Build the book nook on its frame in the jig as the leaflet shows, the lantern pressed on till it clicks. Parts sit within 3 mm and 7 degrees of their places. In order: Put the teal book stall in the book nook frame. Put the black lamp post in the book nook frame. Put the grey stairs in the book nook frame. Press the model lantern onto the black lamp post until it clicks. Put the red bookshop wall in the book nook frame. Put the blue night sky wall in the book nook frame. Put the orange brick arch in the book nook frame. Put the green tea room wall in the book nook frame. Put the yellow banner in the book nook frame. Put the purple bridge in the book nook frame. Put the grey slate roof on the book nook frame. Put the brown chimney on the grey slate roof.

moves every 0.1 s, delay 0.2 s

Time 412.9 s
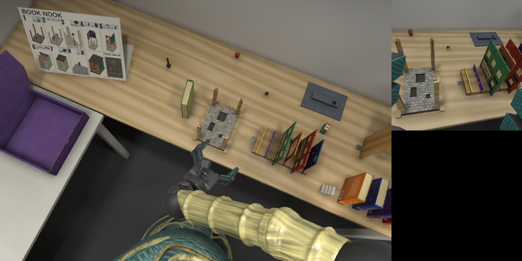C573 R520747304554555564570512430112e565629232

hold
R500498500
R500493500e500494500
R500487500e500487501
R500481500e500481501
R499477500e500478499
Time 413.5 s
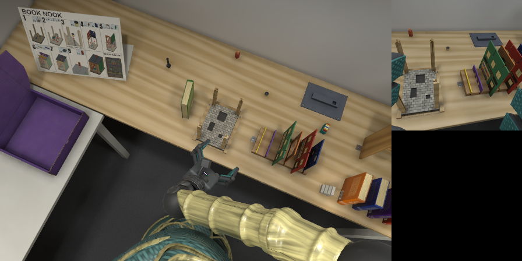C573 R520743304554555564570512430112e566627232

R500472500e502476495
R500475500e501478497
R500479500e500479500
R499480500e499479501
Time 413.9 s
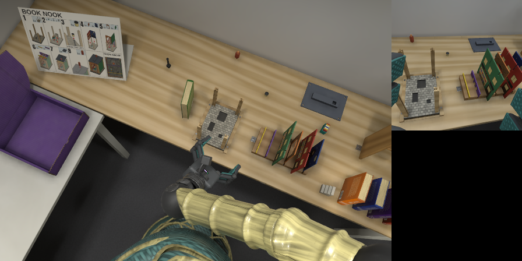C573 R520734304554555564570512430112e566619231

R499479500e500479500
R500479500e500479500
R500479500e500479500
R500479500e500479500
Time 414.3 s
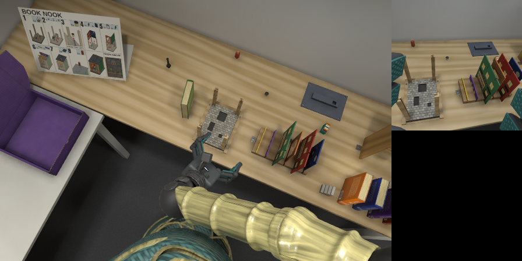C573 R520724304554555564570512430112e566608231

R500480500e500480501
R500480500e500479501
R500479500e499479501
R500479500e499479500
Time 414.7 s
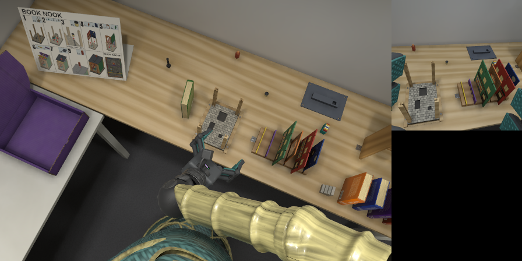C573 R520715304554555564570512430112e566599231

R500480500e499480501
R500484500e498481504
R500490500e497486505
hold
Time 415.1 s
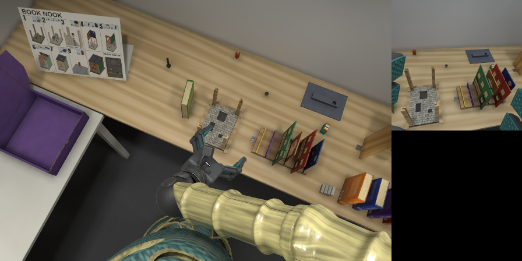C573 R520707304554555564570512430112e566590231

hold
R500500500
R500499500
hold
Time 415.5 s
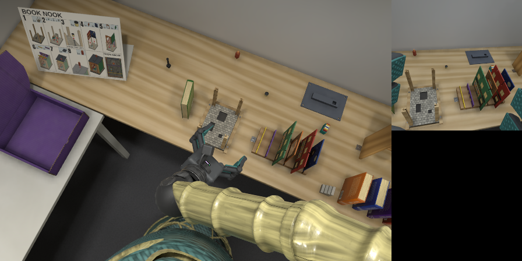C573 R520706304554555564570512430112e565589232

B500500502
B499500510
B497500523
B495500537
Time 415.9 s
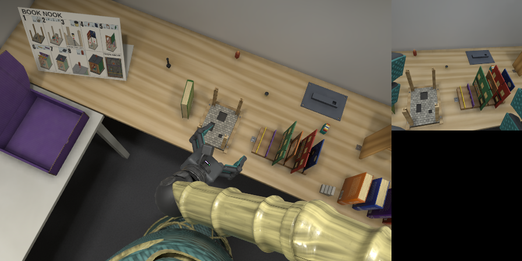C573 R519706304553555564571512430112e565589232

B493500550
R498500501 B491500560
R498500500 B491499568
B490499572
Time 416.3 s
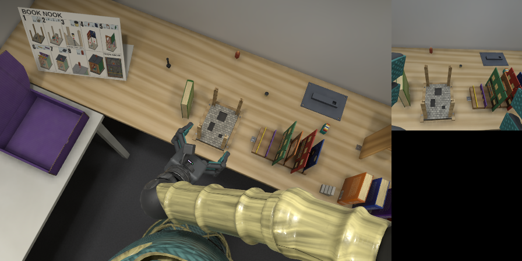C573 R505706306545555570579512440112e560589239

B490499574
B490499572
B491499567
R500499500 B492500558
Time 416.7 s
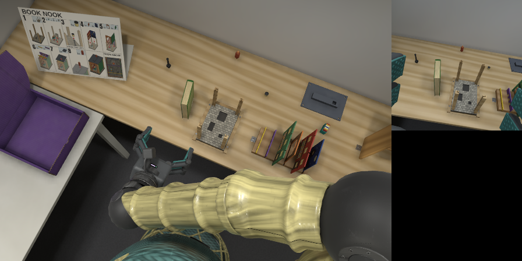C573 R475706305527555579591512460112e544589255

B493500548
B495500536
R501500500 B497500522
hold
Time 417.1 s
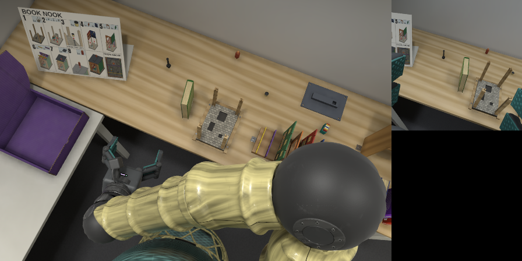C573 R458706301515555582596512474112e534588261

hold
hold
hold
R500500500
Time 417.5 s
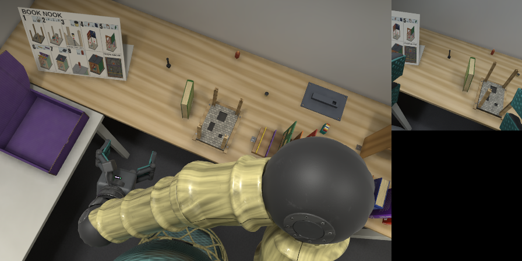C573 R457706300514555582596512476112e533589261

hold
hold
hold
hold
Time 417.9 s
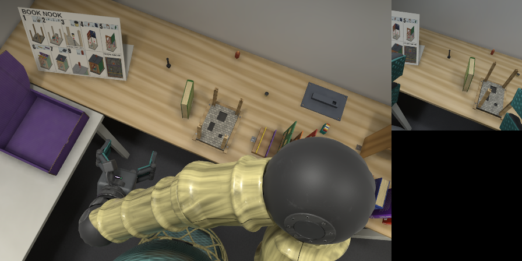C573 R457706300514555582596512476112e533589261

R504502503499499500494
R509505507498498500489
R518508514497496500500
R525511519496494500494
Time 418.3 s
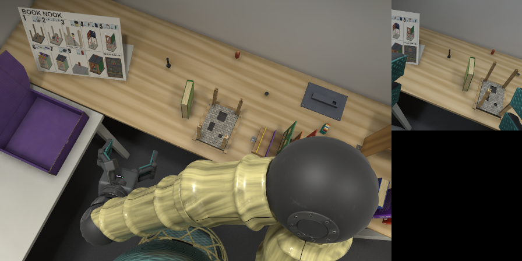C573 R459707302513556582597512477100e536589263

R534516525494493501500
R540519530493491501494
R545522533493490500500
R547523533493490500495
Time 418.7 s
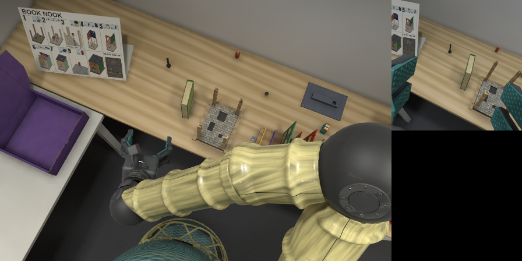C573 R472714312504563578598511486088e559596269

R547523532492490500500
R547523531492489499494e569528491
R548523531492489499500
R549523530492489499494
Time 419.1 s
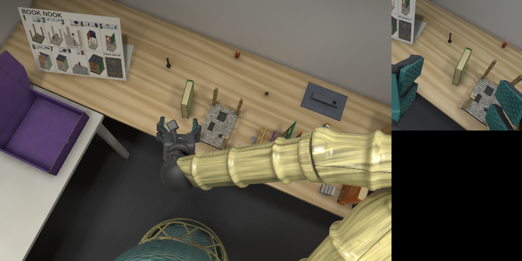C573 R493724326493572569600510501076e590609269

R549524528492489498500
R550524528492489497494
R550523527492489497500
R549523526492489497500
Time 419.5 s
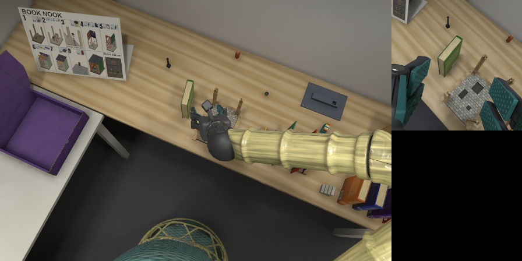C573 R512734337484579560599508515067e607616263

R545521522493490497500
R540519519493491496500e488489499
R538518517494492496500e498499502
R539517517495492496500e521521502
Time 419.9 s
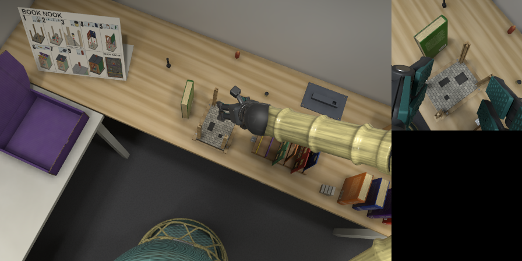C573 R535745348479587545595507531064e611616258

R542519516494491496500
R548523517493490495500
R551525518493489494500
R552525518493488494500
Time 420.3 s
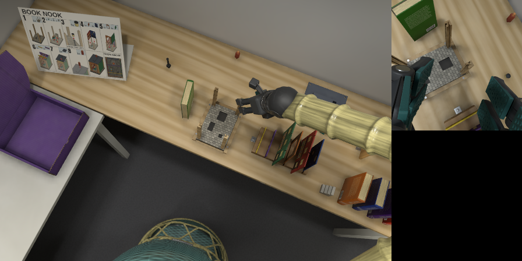C573 R554753355478591534590506543064e624630258

R553525516493487494500
R555527514493487493500
R556528513494488492500
R555527512494488492500
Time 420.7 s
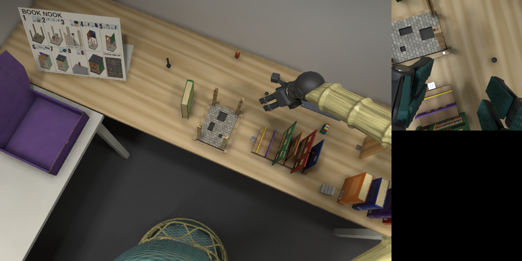C573 R574763361480596521582504557064e634645258

R555526510494487492500
R556527509495487491500
R556528507495488491500
R554530502496489492500e500517509
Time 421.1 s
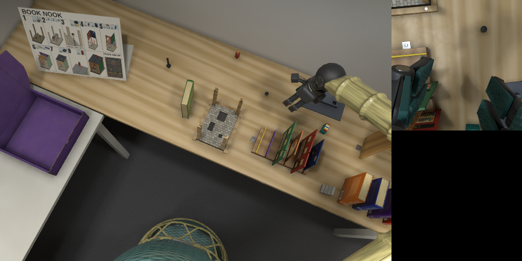C573 R601776366489599508569502572064e639660262

R549532498497491493500
R545536492498493494500
R541539488499495495500
R537543484
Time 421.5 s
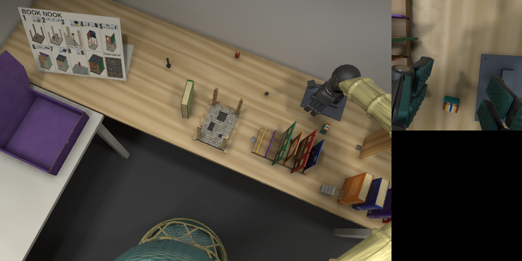C573 R623791365497600500558501581064e640669264

R534544481500499498500
R527539482
R522531485
R515522489
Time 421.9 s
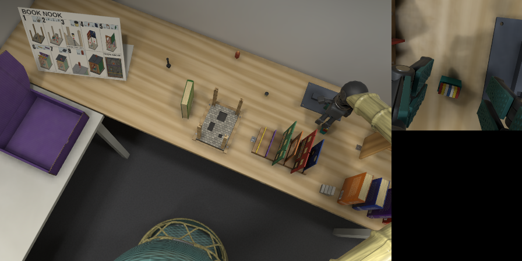C573 R638809357499600499556501583064e645679262

R509515493
R505507496
hold
hold
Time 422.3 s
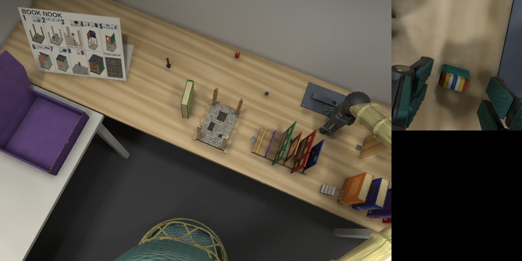C573 R643816354500600500556500583064e646683260

hold
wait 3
R499499501
hold
R499499500
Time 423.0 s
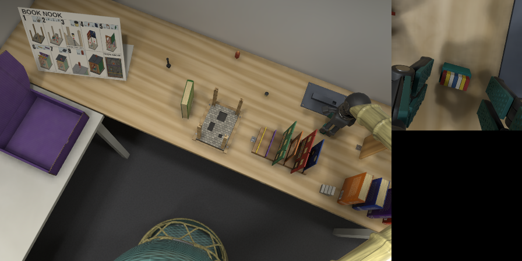C573 R643816353500600500556500583064e646683260

hold
hold
R499502500
R499506499
R499511499
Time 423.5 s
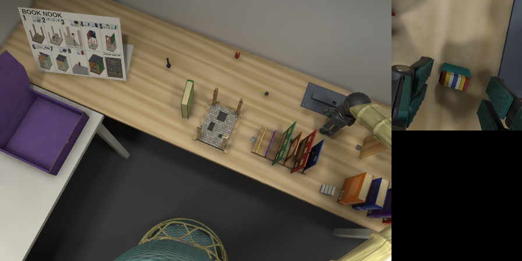C573 R643816354500600500556500583064e646683260

R500515498500499499500
R500517498
R500516498
R500512498500499500500
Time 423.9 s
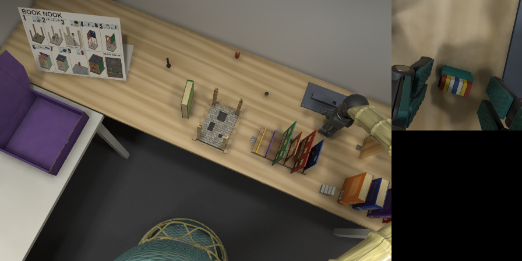C573 R643822353501600500556500583064e646687262

R500507499
R499503500
hold
hold
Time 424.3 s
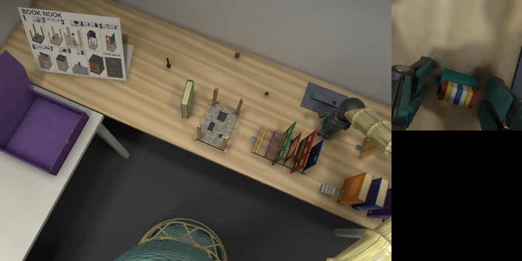C573 R644827352500600500555500584064e645689263

R500499500500500500460
R500499500500500500460
R500500499500500500460
R499500499500500500460
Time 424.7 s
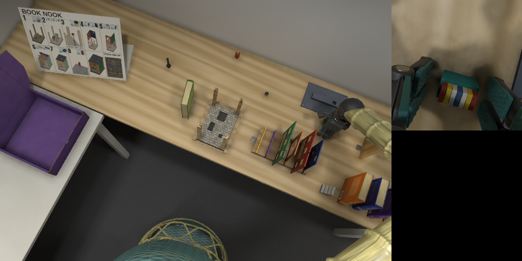C573 R643827353500600500555500584056e645689263

R499500500500500500490
R499500500500500500490
R499500500500500500490
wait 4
R499497500
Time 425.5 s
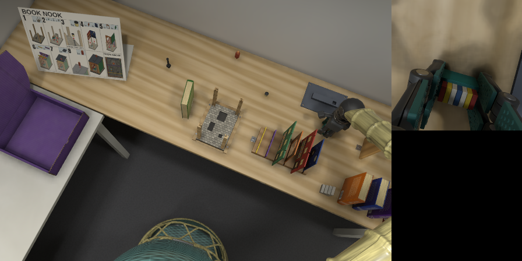C573 R643827352500600500555500584039e645689263

R498493501
R496484503
R493475505e497481501
R488464508e496476501
R483456511499500499500e496474499
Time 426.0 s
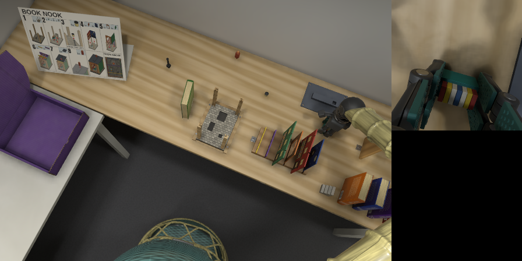C573 R642822353500600500555500584039e645685262

R480450513e495473499
R479446514e494471499
R477443515e493471499
R476444515e491471501
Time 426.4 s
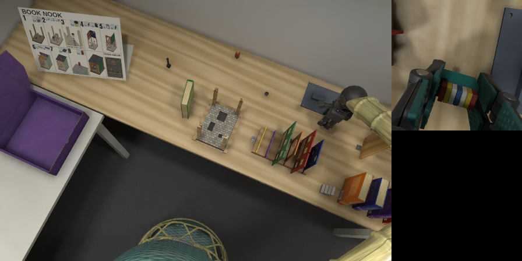C573 R636806357501600500555500584039e644676262

R473450513
R468459509
R463472504500498500500
R457484499
